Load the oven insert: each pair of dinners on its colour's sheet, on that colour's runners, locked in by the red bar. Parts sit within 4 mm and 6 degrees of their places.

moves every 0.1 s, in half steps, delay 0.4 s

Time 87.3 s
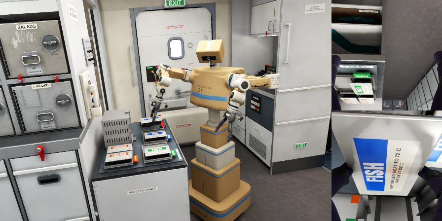C517 R467645664463593494518500402085t500447646i500548647e495562719 L576641564460591490525500403126t500575646i500426647e654572590

R507540502
R507556502498502501500
R507558502
R505554503500500503500
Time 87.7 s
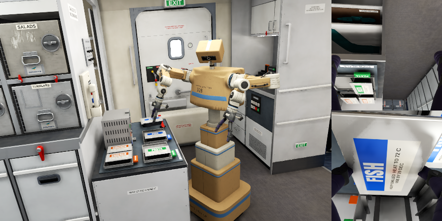C517 R468645663463593494517500402085t500447646i500548647e495562718 L576641565460591490525500403126t500575646i500426647e654572590

R504544505
R503528503
R501518504t500510500i500487499
Rt500503500i500495500
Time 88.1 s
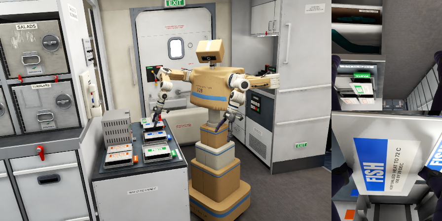C517 R469656663463592493517500401085t500447646i500548647e495569716 L576641564460591490525500403126t500575646i500426647e654572590

R501500504t500499500i500501500
Rt500497500i500503500
hold
hold
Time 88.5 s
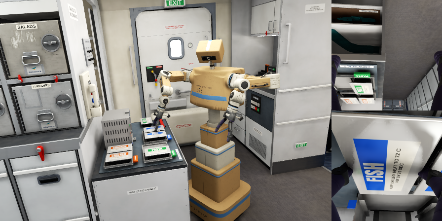C517 R470663663462592494517500401085t500447646i500549647e495574715 L576641564460591490525500403126t500575646i500426647e654572590

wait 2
R501468504i500502500e506476500
R500438506t500496500i500508500
R494416518500492500500t500495500i500509500
R490412535502484499500i500506500
R485436553502472499500t500499500
